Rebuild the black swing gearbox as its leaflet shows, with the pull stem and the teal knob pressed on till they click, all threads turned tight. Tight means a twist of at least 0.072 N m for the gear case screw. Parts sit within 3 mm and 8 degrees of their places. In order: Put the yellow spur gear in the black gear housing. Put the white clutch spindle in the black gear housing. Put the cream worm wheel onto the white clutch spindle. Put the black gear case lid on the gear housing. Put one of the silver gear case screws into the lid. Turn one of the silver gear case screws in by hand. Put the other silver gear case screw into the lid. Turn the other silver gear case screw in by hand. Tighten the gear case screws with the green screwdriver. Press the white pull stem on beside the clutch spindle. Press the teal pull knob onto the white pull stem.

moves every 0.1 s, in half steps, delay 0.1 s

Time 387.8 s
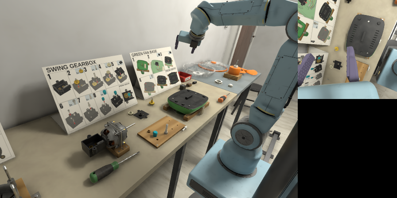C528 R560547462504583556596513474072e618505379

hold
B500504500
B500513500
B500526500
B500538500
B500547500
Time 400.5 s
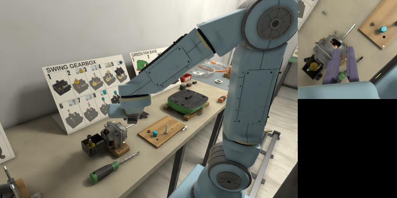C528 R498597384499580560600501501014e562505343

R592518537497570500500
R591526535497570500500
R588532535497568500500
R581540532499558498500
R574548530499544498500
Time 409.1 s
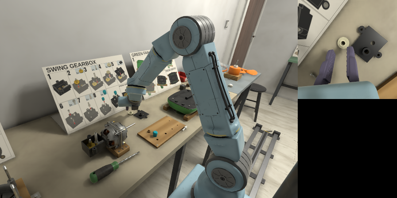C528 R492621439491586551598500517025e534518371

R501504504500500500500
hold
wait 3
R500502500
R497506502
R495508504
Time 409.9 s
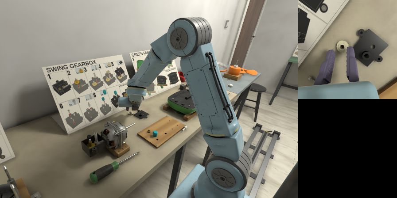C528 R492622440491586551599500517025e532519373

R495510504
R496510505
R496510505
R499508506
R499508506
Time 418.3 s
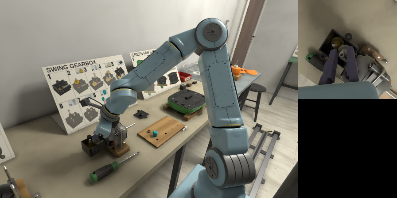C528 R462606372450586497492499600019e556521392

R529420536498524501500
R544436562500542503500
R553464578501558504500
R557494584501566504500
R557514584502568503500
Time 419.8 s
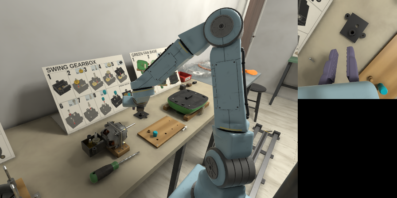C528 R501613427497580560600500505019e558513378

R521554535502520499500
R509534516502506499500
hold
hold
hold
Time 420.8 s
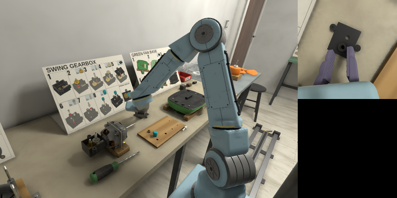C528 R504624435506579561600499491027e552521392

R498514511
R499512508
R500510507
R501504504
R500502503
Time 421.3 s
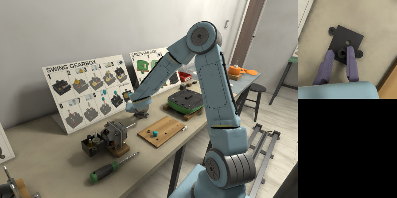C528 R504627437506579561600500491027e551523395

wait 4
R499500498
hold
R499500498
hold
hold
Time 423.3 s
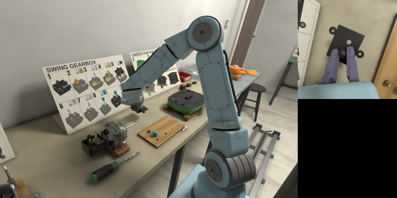C528 R500613430526579556591500458016e546520386

R478470454500572500500e451520504
R477474452499572498500e452522506
R476474453499574498500
R474478452500574500500
R473478450502572499500
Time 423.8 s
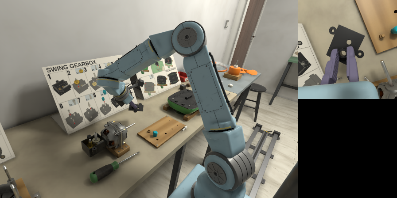C528 R494604416555579526543500410016e534525387

R472480451499570498500
R468480449500572500500
R468482449500574500500e482518513
R469482448500572500500e491514514
R468484449497572500500
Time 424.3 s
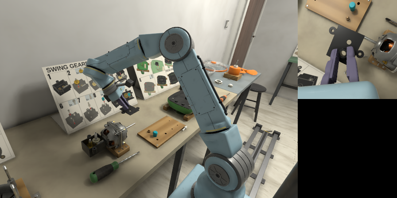C528 R486599403560579490483501401016e528529388

R465486449498572501500
R463488450500572500500
R462488451500574500500
R460490450501574502500
R462492451501574502500
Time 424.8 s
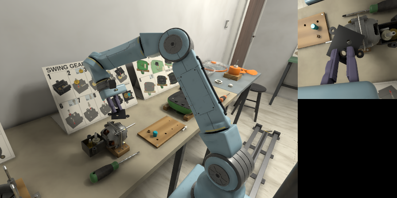C528 R475595388537579451420500440016e529527386

R459494451501572502500
R456498451501572502500
R452508446500568503500
R451520444500560503500
R466530461500538500500
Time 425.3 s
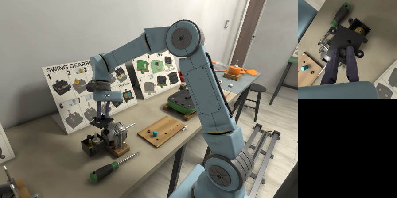C528 R463595373499579439400500501016e532521376

R482534479500520500500
R494522492
hold
R500502500
hold
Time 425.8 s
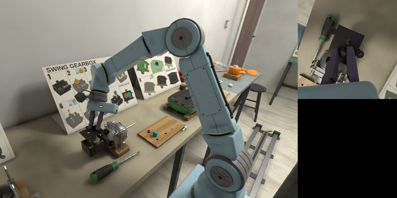C528 R460600368491579439401500515016e531521375

hold
hold
R502502499
R503506498501500502500
R503508498
R503508498
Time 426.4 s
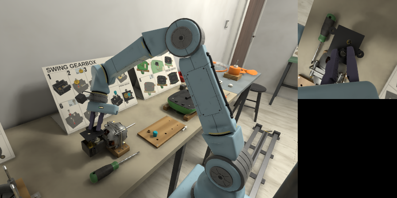C528 R460602368490579440401499515016e531521375

R502510499
R500512500
R500512500
R500510500
R500510500
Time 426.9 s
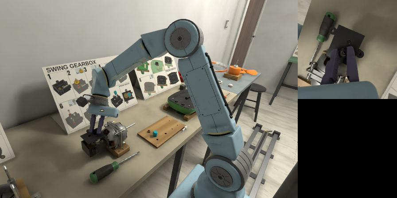C528 R460604368490579439401499515016e530521376

R500512500
R500512500
R500510500
R500510500
R500510500
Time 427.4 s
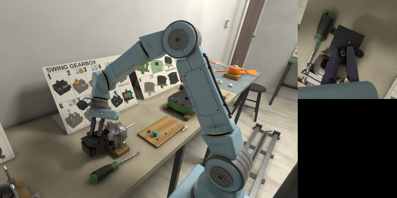C528 R460608368490579439401499515016e529522377

R500510500
R500510500
R501510502
hold
R500500500
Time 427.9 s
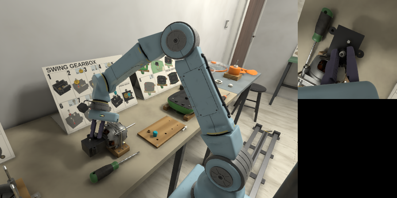C528 R460610368490579439401499515016e529523378

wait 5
R500500500500500500510
R500500500500500500505
hold
hold
hold
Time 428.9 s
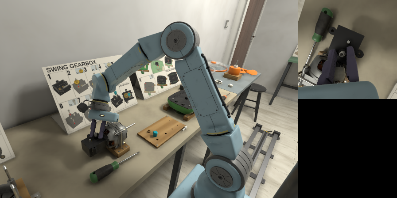C528 R460610368490579439401499515021e529523377

R500492503
R500478507
R500456520503496500500
R501440534504490499500
R505456544510470500500
R508484548517448500500
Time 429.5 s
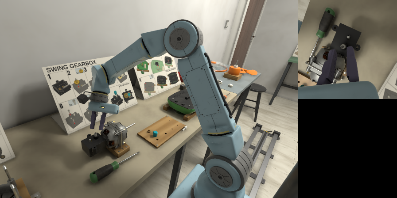C528 R461599374494581441400499508021e530522377

R508504541523438501500
R509510533525434504500
R510512530523432508500
R507514530523432511500
R507514527522434513500
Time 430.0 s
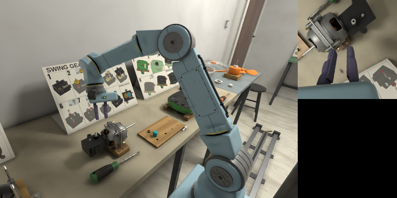C528 R463600383517591461410499456021e526525379

R508514524519434516500
R508514524516434518500
R508514524514436519500
R505514521513436520500
R505516521509436523500
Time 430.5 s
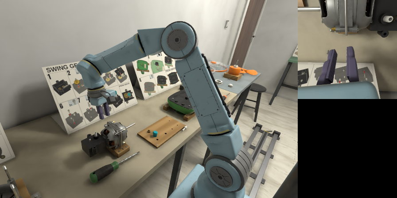C528 R465604391516598492459499409021e530522377

R507516520505436524500
R507514517503436525500e540490517
R507516512501436524500
R510516513496436525500
R510516510492438523500
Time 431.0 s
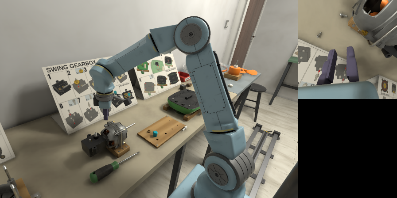C528 R467609396497600499515500401021e538520380

R512516509489438523500
R512518506487436522500
R514516505485436521500
R517518503483434517500
R520520503479436515500
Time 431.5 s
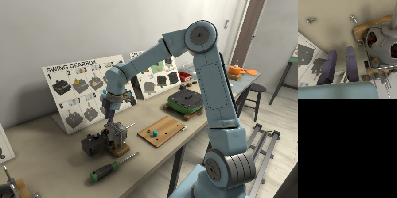C528 R470613398481597482570500428021e549524395

R525528504480440513500
R532536503482446509500
R532536499486464505500
R525534497
R514520495
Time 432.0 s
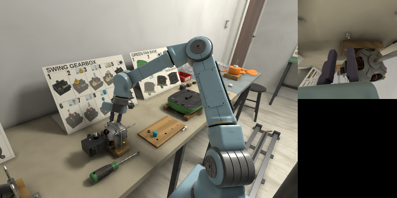C528 R478622399488589457596500473021e556539414

R506510498
hold
hold
R498500501500500500494
R500502500500502500500
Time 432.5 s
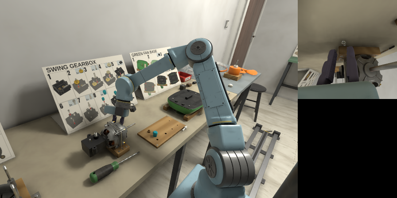C528 R479624398488589457596500472021e556539415

R500508497500506500500
R500510497500506500500
R498510497500506500500
R498510497
R499512496500502500500
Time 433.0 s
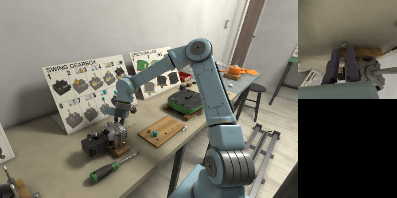C528 R479626398486589457595500468015e556540415

R498510497500502500500
R498510497
R498510497
R499510496
hold
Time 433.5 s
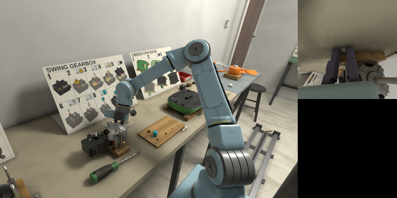C528 R478629397486589457594499467015e555541415

R500500500
hold
hold
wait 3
R500500500500500500484
hold
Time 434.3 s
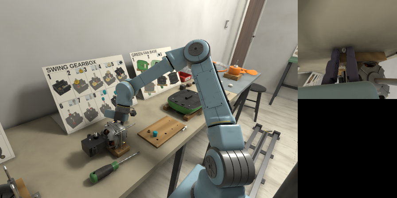C528 R478629397486589457594500467013e555541415

hold
hold
hold
hold
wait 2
R501496502
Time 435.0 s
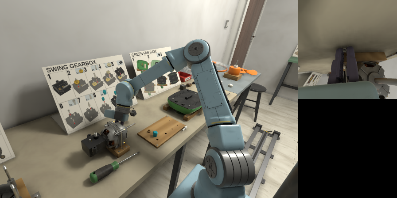C528 R478629397486589457594500467008e555541415

R503490510
R504474515
R502444509
R500416497
R498400487502500499500
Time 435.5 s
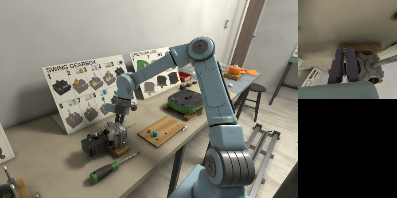C528 R479617398485589458594500467008e559535411

R495400479509492496500
R494410475528478491500
R494430472543468488500
R494448472553462488500
R493464478557460493500
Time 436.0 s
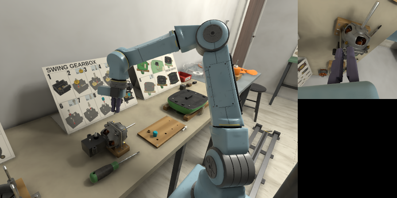C528 R477595391498599485599500488008e555520390

R492470479558460497500
R489476476556462501500
R487480472556462506500
R485482469556460511500
R483486467554460515500
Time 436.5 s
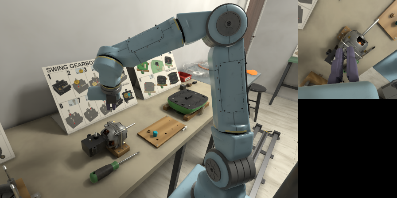C528 R474588384490592537597500526008e554510366

R482492466553462518500
R482498459548464522500
R480504453544466522500
R478520437534472519500e472506503
R473540420525478517500e437520539
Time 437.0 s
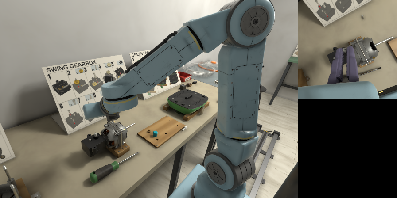C528 R469589372458565564583499555008e554508354

R475558426514488509500e408532548
R480568440505496504500e400538537
R490562463e419534525
R496544485
R499522496
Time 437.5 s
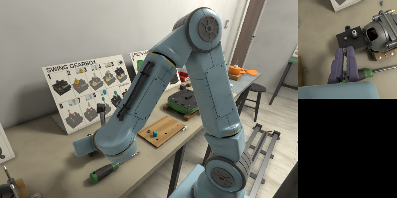C528 R465604358452558565580500560008e532516362

hold
hold
R501500502
R500502500
R502504499502500499500
R502508499503500498500
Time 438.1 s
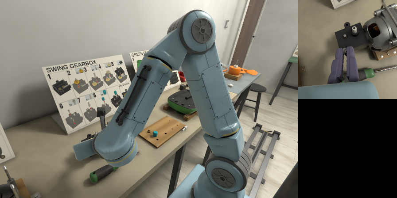C528 R465606358452558566580499559008e531517362

R502510499
R501512502
R501512502
R500512500
R500510500
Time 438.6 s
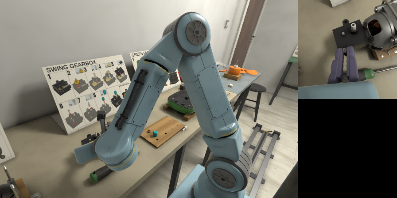C528 R465609358452558566580498559008e528518363

R500510500
R500510500
R500500500
hold
hold
